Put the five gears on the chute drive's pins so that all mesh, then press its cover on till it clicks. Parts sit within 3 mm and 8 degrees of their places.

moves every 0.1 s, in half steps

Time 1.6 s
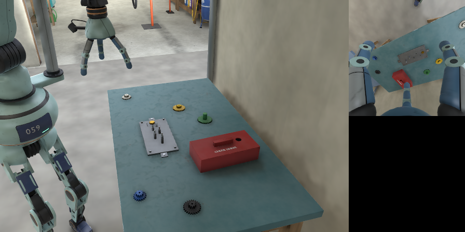C532 R443587473500600500565500576142t500418647i571541647m429541647e364503502

hold
B502500503
B506499512
B513497525
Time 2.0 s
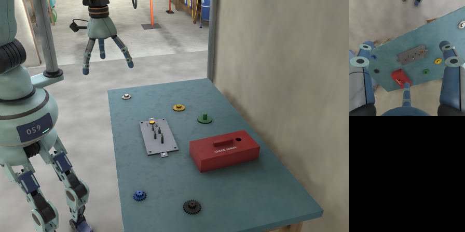C532 R445587475500600500563500578142t500418647i571541647m429541647e364503502

B520496538
B526496549
B530495557
B534495566
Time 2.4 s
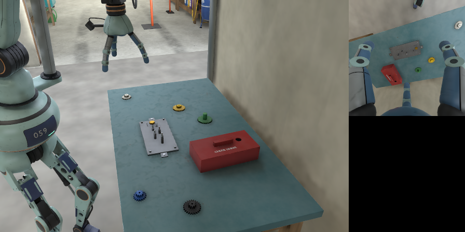C532 R458587483500600500550500587142t500418647i571541647m429541647e373503497

B537495570
B540495575
B540494576
B540494577
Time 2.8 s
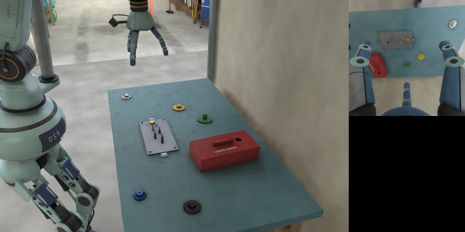C532 R474587498500600500529500596142t500418647i571541647m429541647e387503493

B539495575
B536495569
B532495561
B528496554
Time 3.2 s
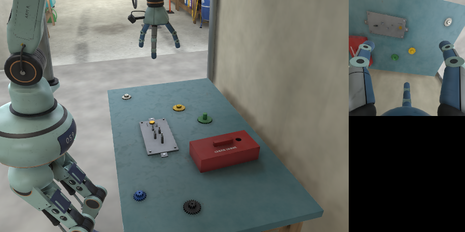C532 R485587515500600500509500600142t500418647i571541647m429541647e402503492

B522497544
B516497532
B510498520
hold
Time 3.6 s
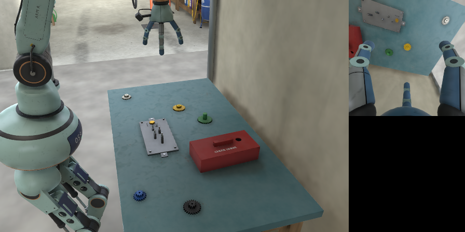C532 R489587523500600500501500600142t500418647i571541647m429541647e409503493

hold
hold
hold
hold
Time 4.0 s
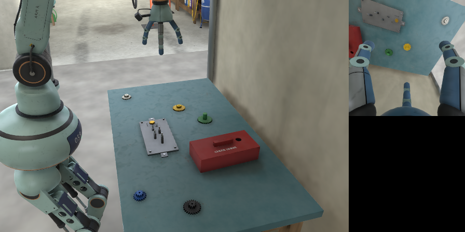C532 R488587522500600500501500600142t500418647i571541647m429541647e409503493

hold
hold
hold
R498498488t500512500i490494500m510494500
R496498471500498500500
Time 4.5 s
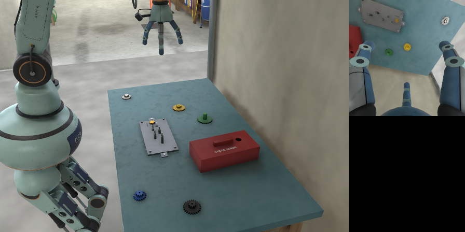C532 R488587522500600500501500600142t500421647i569540647m431540647e408503493

R493512445500496500500t500511500i491495500m509495500
R490526420500494500500t500507499i491495499m509495499
R488536408500494500500t500506500i491495500m509495500
R486540405498492500500t500505500i491495500m509495500
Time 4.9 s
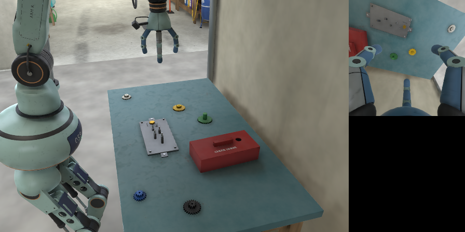C532 R486591506500600501497499600113t500434647i555532647m445532647e405502489

R486544403498492500500t500506500i490494500m510494500
R487546401498492500500t500507500i490494500m510494500
R488546404498494500500t500508500i490494500m510494500
R488546406498494500500t500508500i490494500m510494500
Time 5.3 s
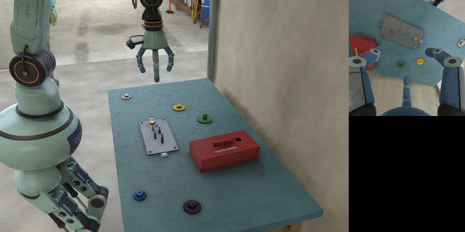C532 R483601485500600501491499600091t500442647i544525647m456525647e404502486

R488546408498494500500t500508500i490494500m510494500
R486548403498492500500t500508500i489494500m511494500
R486548403498492500500t500508500i489494500m511494500
R488548404498494500500t500511500i489494500m511494500
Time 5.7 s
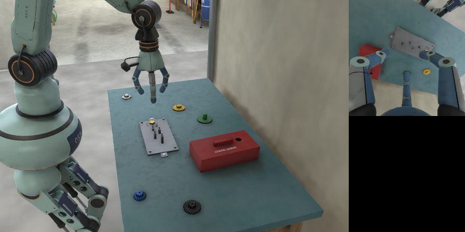C532 R480611464500600501486499599066t500452647i532519647m468519647e408503481

R488548408498494500500t500512500i489494500m511494500
R488548408498492500500t500512500i489494500m511494500
R488550406498492500500t500512500i495497500m505497500
R490550406498494500500t500513500i495497500m505497500
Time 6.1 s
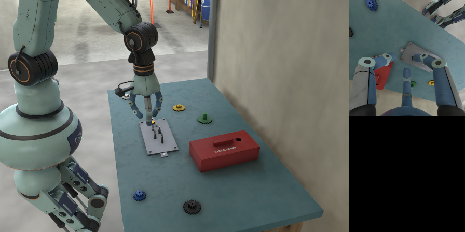C532 R478622444500600501481499598038t500466647i521512647m479512647e415506474

R490552408498494500500t500513500
R490552408498494500500t500504498i492495497m508496497
R490554408498494500500t500511495i482490491m518490491
R490554410498492500500t500502500i501500500m499500500
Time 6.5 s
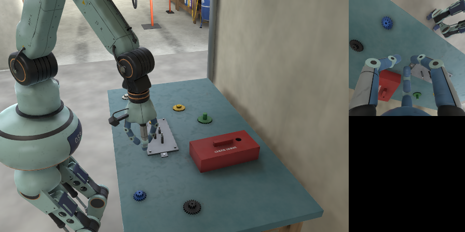C532 R475633424500600501476499597018t500478645i513507644m487508644e423513462

R490558408498492500500i505503502m495503502
R489560412498494500500
R492560424498496500500
R492560438498496500500
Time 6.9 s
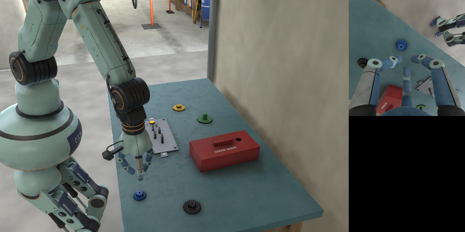C532 R473646406500600501471499596024t500479647i517510646m483510646e429522449

R497548463
R500532486
R501516496
hold
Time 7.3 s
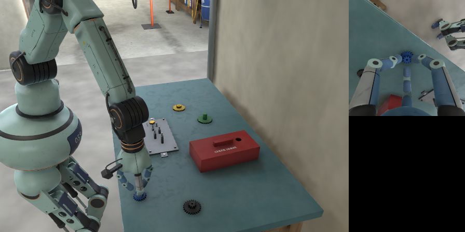C532 R472654400500600501470499596025t500479647i517510646m483510646e431527444

hold
hold
R501508504498498500500
R503518506
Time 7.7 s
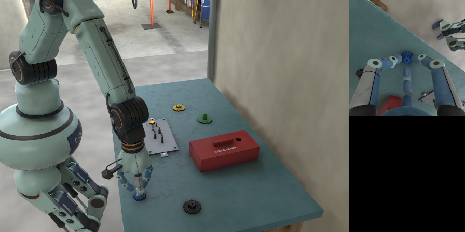C532 R472655401500600500470500595025t500479647i517510646m483510646e432527444

R505522505
R504522502
R502516502
R500510500
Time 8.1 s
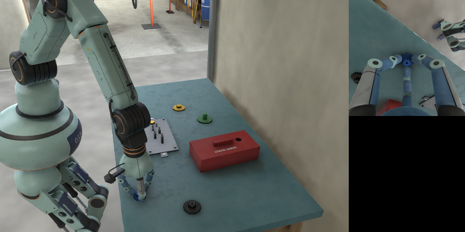C532 R473659401500600500470500595025t500479647i517510646m483510646e434530443

hold
hold
R500502500t500505500i497498500m503498500
hold
Rt500505500i497498500m501499500
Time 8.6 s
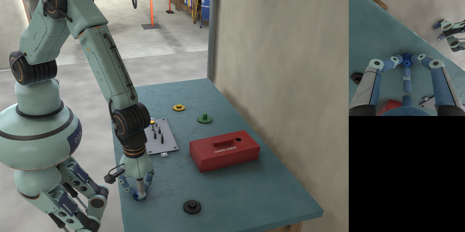C532 R473659401500600499470501595021t500482647i516509646m483510646e434530443

Rt500501499i499499499m501499499
Rt500505497i495497497m506497497
hold
R500500502m505497498
R501488506t500503499i497498499m503498499
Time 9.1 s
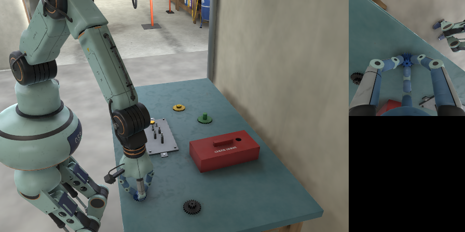C532 R473659402500600499470501595019t500483646i515509646m485509646e434530443

R502476516
R502468549500496500500i496497499
R504466581500490500500m503499499
R507468602500488500500
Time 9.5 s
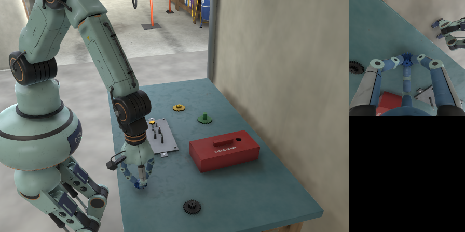C532 R473653411500600499466501594019t500483646i516509646m485509646e432524450

R508472610502488500500
R510476610502488500500i495497498m504498499
R508478610502488500500i495496497m504498498
R508480610502488500500
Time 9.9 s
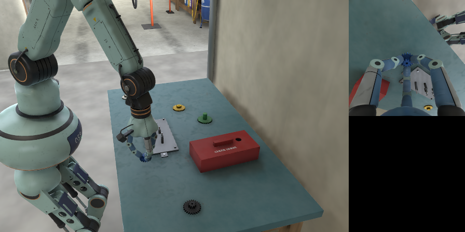C532 R475647435500600499458501591019t500483646i515509646m485509646e429516464

R508482612502488500500
R510484612500488500500t500504499i495497498
R510484612500488500500
R510488612502488502500
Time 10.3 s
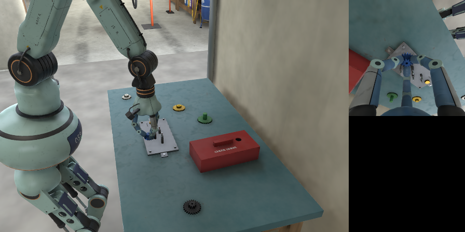C532 R477644459501600498450502587019t500483647i515509646m485509646e426512476

R508490612504488501500
R508498612502488500500
R510506610502488500500
R510524596502490500500
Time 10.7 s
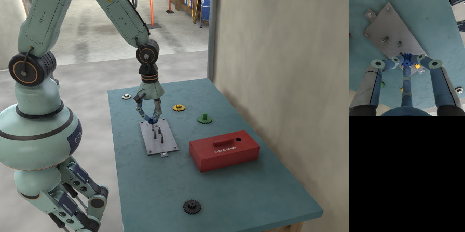C532 R478643483500600499442501582019t500483647i515509646m485509646e426511485

R507538573502492500500
R505542539
R502534514
R500520502
